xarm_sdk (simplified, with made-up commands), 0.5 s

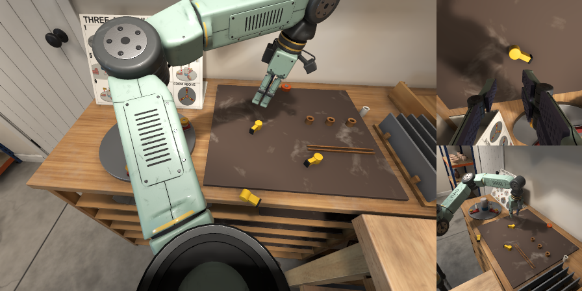R 695 -164 996, 8 22 -97, -94 34 0, 36. Camera 232 -5 1337, 63 -4 -78, -6 -100 0
arm.set_servo_cartesian([695.3, -164.5, 995.7, 179.8, 13.7, -110.0])
arm.set_gripper_position(253)

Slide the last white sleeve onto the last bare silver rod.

arm.set_servo_cartesian([706.1, -287.7, 984.4, 179.9, 2.1, -93.6])
